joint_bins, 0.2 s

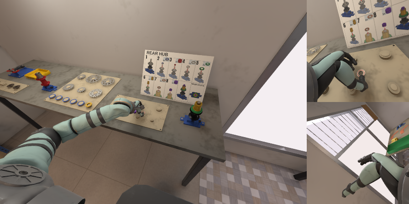R joints 48 138 11 141 -135 86 -18, 346 -274 588, 96 27 9, 28 -96 -4, 81, tips 13 -10 103, 18 89 104, 3 90 105. L joints 28 53 -35 111 46 -73 107, 514 235 24, 19 -40 -90, -90 -43 0, 23, tips 14 -15 91, 14 -64 91, 5 -37 63. Torso joints 295. Base. Head 18 41. Camera 110 27 547, 67 24 -70, 31 -95 -2

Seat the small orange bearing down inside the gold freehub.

128 128 128 128 128 128 128 255 128 128 128 128 128 128 128 128 128 126 126 127 125 124 131 127 68 129 126 128 128 130 128 128 128 128 128 128 128 128 128 128
